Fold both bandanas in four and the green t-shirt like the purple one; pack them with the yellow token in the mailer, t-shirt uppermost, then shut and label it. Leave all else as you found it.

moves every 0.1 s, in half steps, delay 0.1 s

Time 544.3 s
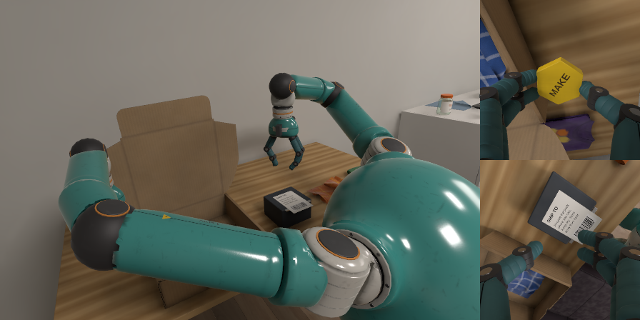C523 R522591449500600500588500453040t500471645i512528646m488528646e573552500 L406609397498600507401499484045t500530645i512468647m488468646e445559329

L555490504497508499500
L551496506497508499500e507484492
L551502506496508497500
L551504506496508497500
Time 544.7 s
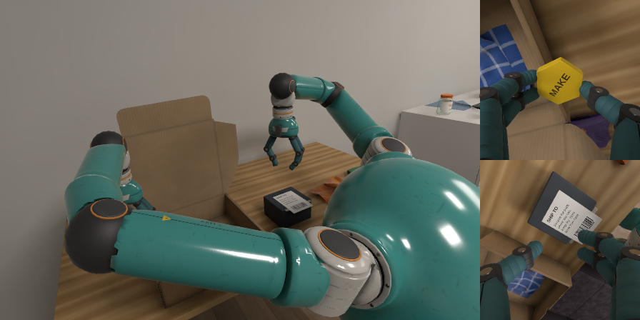C523 R522591449500600500588500453040t500471645i512528646m488528646e573552500 L418607398498600505401498490045t500530645i512468647m488468646e447556326

L551506506497508499500
L552508508497508499500
L551510509497506499500
L549512509499506498500
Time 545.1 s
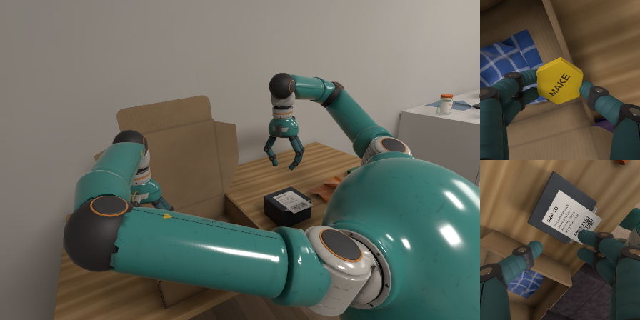C523 R522591449500600500588500453040t500471645i512528646m488528646e573552500 L429608399499600503400499496045t500530645i512468647m488468646e447555325

L547514510499508498500
L544516510497508499500
L542522509497506499500
L539528508499506498500
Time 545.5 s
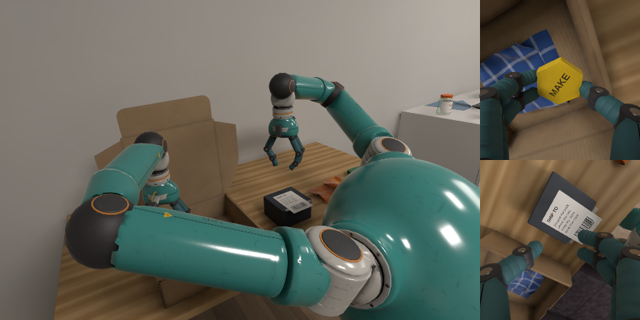C523 R522591449500600500588500453040t500471645i512528646m488528646e573552500 L439611401499600501400499501045t500530645i512468647m488468646e447555326

L534530508499506498500
L530530509499506498500
L522528506
L516522505500502500500
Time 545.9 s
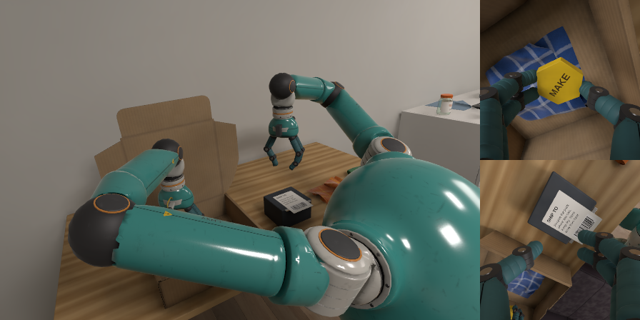C523 R522591449500600500588500453040t500471645i512528646m488528646e573552500 L447617403500600500400500505045t500530645i512468647m488468646e446556329

L511514503500502500500
L508510502
hold
hold
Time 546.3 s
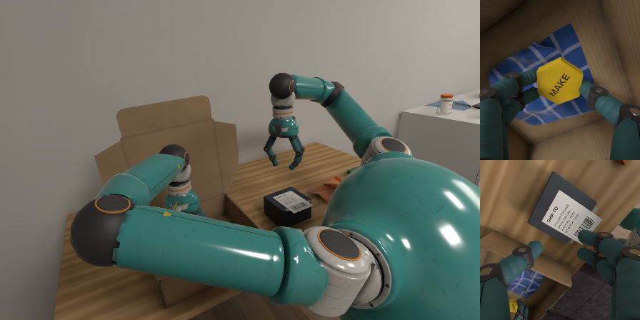C523 R522591449500600500588500453040t500471645i512528646m488528646e573552500 L450621404500600500400500506045t500530645i512468647m488468646e446557330

hold
L501500502
L504502503
L506504503500502500500
L509506504
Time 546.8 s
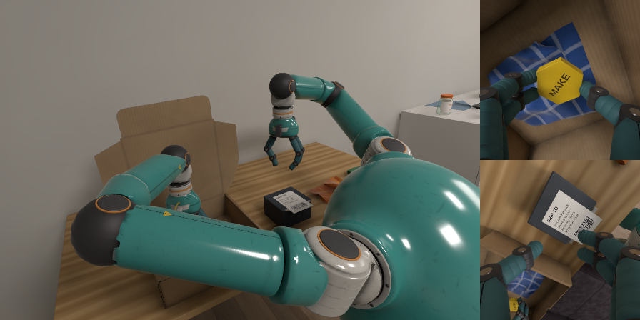C523 R522591449500600500588500453040t500471645i512528646m488528646e573552500 L450621404500600500400500506045t500530645i512468647m488468646e446557330

L513508507
L516512507500502500500
L517514506
L516514505500502500500e501496506
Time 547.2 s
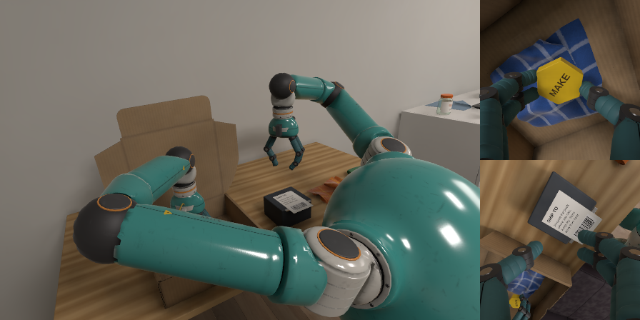C523 R522591449500600500588500453040t500471645i512528646m488528646e573552500 L453623405500600500400500508045t500530645i512468647m488468646e446558332

L514514504500502500500
L511514503500502500500
L509516500500502500500
L506516499500502500500
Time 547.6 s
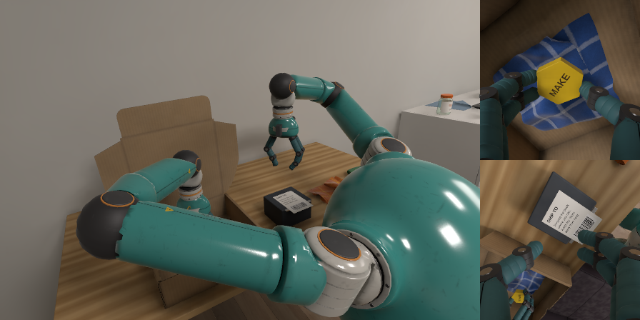C523 R523591449500600500588500453040t500471645i512528646m488528646e573552500 L456626406500600500400500509045t500530645i512468647m488468646e446558333

L505516497500502500500
L503516496500502500500
L501518493500502500500
L501518490
